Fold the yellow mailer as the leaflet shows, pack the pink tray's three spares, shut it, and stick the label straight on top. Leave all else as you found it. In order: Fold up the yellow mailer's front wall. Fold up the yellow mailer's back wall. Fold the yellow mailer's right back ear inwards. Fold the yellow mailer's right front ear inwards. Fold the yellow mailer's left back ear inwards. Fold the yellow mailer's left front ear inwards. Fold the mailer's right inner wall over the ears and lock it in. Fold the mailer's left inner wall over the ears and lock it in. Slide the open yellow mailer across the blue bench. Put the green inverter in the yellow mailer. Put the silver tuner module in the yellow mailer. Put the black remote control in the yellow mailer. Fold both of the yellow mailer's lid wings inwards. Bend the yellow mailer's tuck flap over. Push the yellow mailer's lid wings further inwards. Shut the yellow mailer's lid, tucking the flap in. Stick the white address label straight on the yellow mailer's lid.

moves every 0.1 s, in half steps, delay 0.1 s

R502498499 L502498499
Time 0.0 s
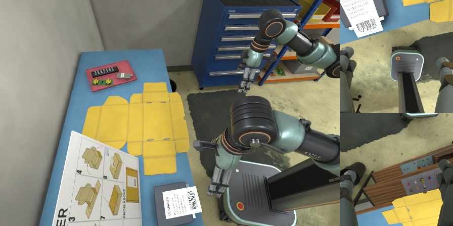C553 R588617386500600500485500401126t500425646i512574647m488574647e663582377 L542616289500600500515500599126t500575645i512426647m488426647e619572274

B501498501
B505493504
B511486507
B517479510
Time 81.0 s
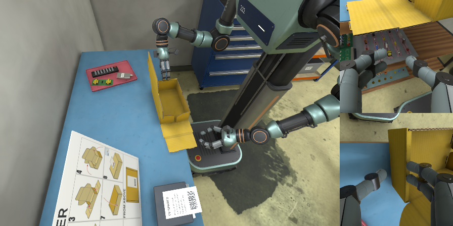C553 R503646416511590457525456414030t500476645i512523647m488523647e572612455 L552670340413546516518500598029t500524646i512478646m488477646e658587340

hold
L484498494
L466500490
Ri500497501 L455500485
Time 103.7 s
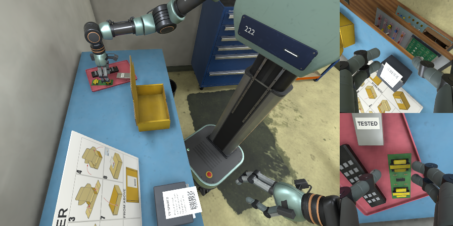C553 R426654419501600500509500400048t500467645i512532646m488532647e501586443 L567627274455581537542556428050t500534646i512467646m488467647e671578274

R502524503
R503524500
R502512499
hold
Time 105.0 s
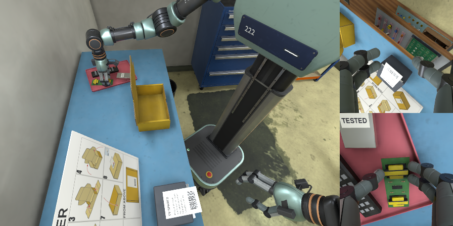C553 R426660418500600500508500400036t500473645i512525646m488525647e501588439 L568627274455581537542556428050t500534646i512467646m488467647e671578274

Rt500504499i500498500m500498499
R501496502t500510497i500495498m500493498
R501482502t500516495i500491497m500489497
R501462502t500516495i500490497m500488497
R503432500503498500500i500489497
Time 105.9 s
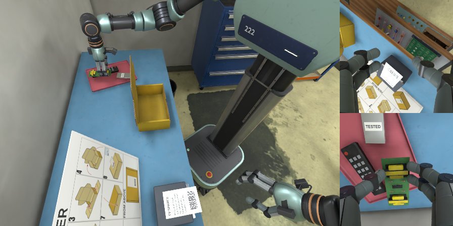C553 R428641419500600504509504400032t500475645i512524646m488524646e501584447 L567627274455581537542556428050t500534646i512467646m488467647e671578274

R588480541521498495500
R597494544523498494500
R595496543523498494500
R596498545524498493500
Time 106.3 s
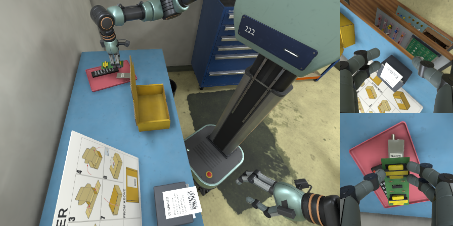C553 R445634427503598520511519402032t500475645i512524646m488524646e507578463 L568627275455581537542556428050t500534646i512467646m488467647e671578274

R596498545524500493500
R595498543525500494500
R597498544525498494500
R598498541524498493500
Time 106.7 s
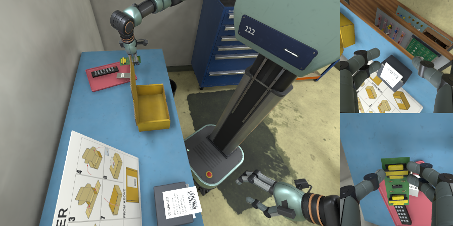C553 R467634436507592538513537408032t500475645i512524646m488524646e512567475 L568627274455581537542556428050t500534646i512467646m488467647e671578274

R594498531520500493500
R584498494504502495500
R571498452485502496500
R550498422472502498500
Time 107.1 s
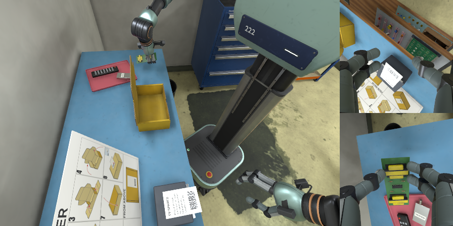C553 R487634441510587549516547413032t500475645i512524646m488524646e514559481 L568627275455581537542556428050t500534646i512467646m488467647e671578274

R533500408466502497500
R527500400463502497500
R527500400464502498500
R525500404466502500500
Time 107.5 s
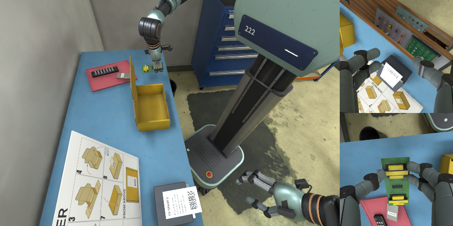C553 R496634421512596527515525404032t500475645i512524646m488524646e519570478 L568627274455581537542556428050t500534646i512467646m488467647e671579274

R526500403464502498500
R527500400464502498500
R526500403466500500500
R526500403464500498500
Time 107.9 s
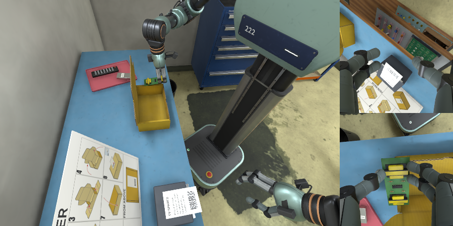C553 R501634398513599501514499401032t500475645i512524646m488524646e529589467 L568627274455581537542556428050t500534646i512467646m488467647e671578274

R526500405464502498500
R522502403467502502500
R515506408472502505500
R487516426488502518500
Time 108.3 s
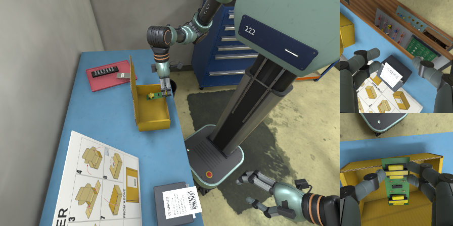C553 R505635376513596475513473404032t500475645i512524646m488524646e543604450 L568627274455581537542556428050t500534646i512467646m488467647e671578274

R457526450506504533500
R462520471510504527500
hold
R498500504502500503500
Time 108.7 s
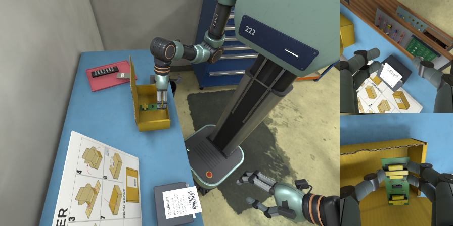C553 R499639363497596473516474405032t500475645i512524646m488524646e558612426 L568627274454581537542556428050t500534646i512467646m488467647e671578274

hold
hold
R498518501510500497500
R497538500523500494500
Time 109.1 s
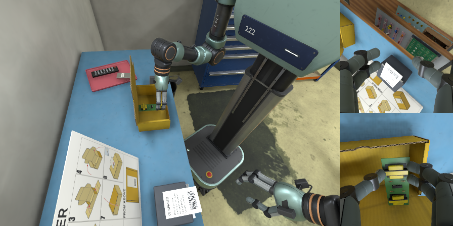C553 R499639363495597474516476404032t500475645i512524646m488524646e559612424 L568627275454581537542556428050t500534646i512467646m488467647e671578274

R498546497525498494500
R499550498523498494500
R501554502517500493500
R500552503511500495500
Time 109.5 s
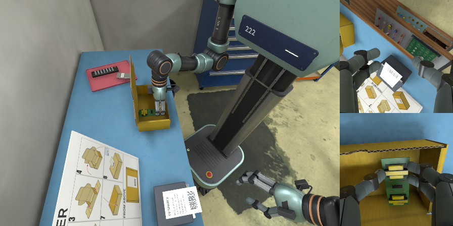C553 R498649363501600491516491402032t500475645i512524646m488524646e560612412 L568627274454581537542556428050t500534646i512467646m488467647e671578274

R500538503
R500524503
R502512503
hold
